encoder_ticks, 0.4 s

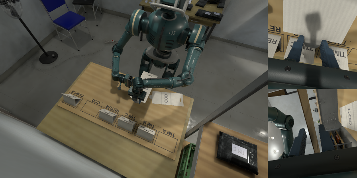R joints 14 30 -28 98 121 -61 5, 402 -34 178, 1 100 0, 1 0 -100, 28. L joints 75 6 -72 67 69 -98 -122, 531 1 188, 2 -1 -100, -1 100 -1, 35. Torso joints 453. Base. Camera 929 167 1050, -47 -22 -85, -42 91 0
2202,2392,1724,3160,3420,1356,2102,28,2902,2113,1234,2811,2830,928,654,35,453,0,0,2048

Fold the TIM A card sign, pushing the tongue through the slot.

2202,2392,1724,3160,3420,1356,2102,28,2903,2112,1234,2810,2830,928,654,33,453,0,0,2048
